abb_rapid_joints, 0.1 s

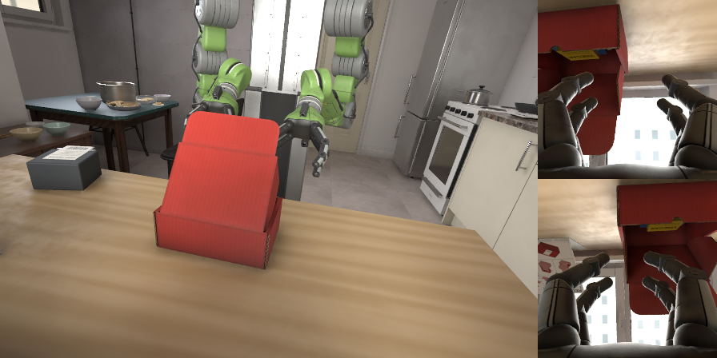R joints -40 -25 -1 148 119 90 99, 418 -93 918, 84 -1 -54, 2 100 1, 42, tips 19 -29 147, 18 29 147, -18 29 147, -18 -29 146. L joints -19 -44 34 126 146 76 80, 451 121 905, 80 -7 -59, 12 99 4, 85, tips 18 50 147, 18 -50 147, -18 -50 147, -18 50 147. Torso joints 655. Base. Camera 1007 158 1103, -91 -14 -40, -19 98 9
T_ROB_R: MoveAbsJ [-39.6,-24.8,-0.9,148.0,119.4,89.8,98.5], vmax, fine, tool0;
T_ROB_R: g_MoveTo 41.9;
T_ROB_R: Set_thumb [18.6,-29.3,146.6];
T_ROB_R: Set_index [18.4,28.5,146.7];
T_ROB_R: Set_middle [-18.4,28.5,146.7];
T_ROB_R: Set_ring [-18.4,-28.6,146.5];
T_ROB_L: MoveAbsJ [-19.1,-43.7,34.2,126.4,146.2,76.2,79.6], vmax, fine, tool0;
T_ROB_L: g_MoveTo 84.8;
T_ROB_L: Set_thumb [18.4,50.4,146.6];
T_ROB_L: Set_index [18.4,-50.4,146.8];
T_ROB_L: Set_middle [-18.4,-49.9,146.9];
T_ROB_L: Set_ring [-18.4,50.3,146.8];
Set_torso [655.2];
Set_base [0.0,0.0,0.0];

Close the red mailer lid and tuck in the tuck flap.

T_ROB_R: MoveAbsJ [-45.6,-27.2,5.8,147.6,112.1,97.8,89.2], vmax, fine, tool0;
T_ROB_R: g_MoveTo 42.3;
T_ROB_R: Set_thumb [18.6,-29.2,146.6];
T_ROB_R: Set_index [18.4,28.2,147.0];
T_ROB_R: Set_middle [-18.4,28.8,146.7];
T_ROB_R: Set_ring [-18.4,-28.9,146.5];
T_ROB_L: MoveAbsJ [-3.6,-42.3,39.6,123.2,161.6,84.5,50.2], vmax, fine, tool0;
T_ROB_L: g_MoveTo 85.2;
T_ROB_L: Set_thumb [18.4,50.5,146.6];
T_ROB_L: Set_index [18.4,-50.1,146.6];
T_ROB_L: Set_middle [-18.4,-50.2,146.9];
T_ROB_L: Set_ring [-18.4,50.5,146.8];
Set_base [0.1,0.0,0.0];
